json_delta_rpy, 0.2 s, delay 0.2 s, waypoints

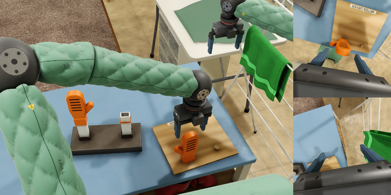R 852 -372 219, 0 0 -100, 0 -100 0, 110. L 511 -104 182, 0 1 -100, 9 -100 -1, 81. Camera -79 183 1010, 68 -16 -72, -25 -97 -2

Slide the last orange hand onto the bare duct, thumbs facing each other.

{"right": {"position": {"x": -0.5, "y": 0.7, "z": 0.8}, "rotation": {"roll": -0.1, "pitch": -0.1, "yaw": 0.0}}, "left": {"position": {"x": -1.3, "y": -1.3, "z": -2.2}, "rotation": {"roll": -0.3, "pitch": 0.1, "yaw": 0.1}}}
